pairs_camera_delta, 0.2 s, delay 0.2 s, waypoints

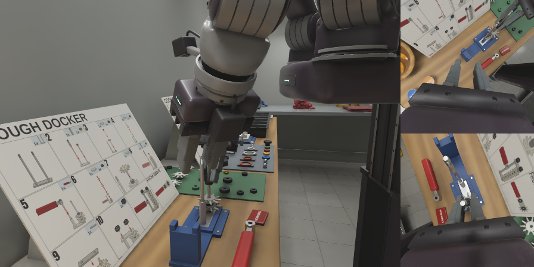R 20 102 640, -23 93 -29, -89 -8 45, 19. L -3 38 393, -21 74 64, 91 -9 41, 32. Base. Camera 326, -2 -98 -19

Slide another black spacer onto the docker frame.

R: position x=+1 y=+33 z=+7 rotation rx=-0.1 ry=+0.0 rz=+0.0 grip=-9 | L: position x=+0 y=+0 z=+0 | base forward=+0 left=+0 turn_left=+0.0
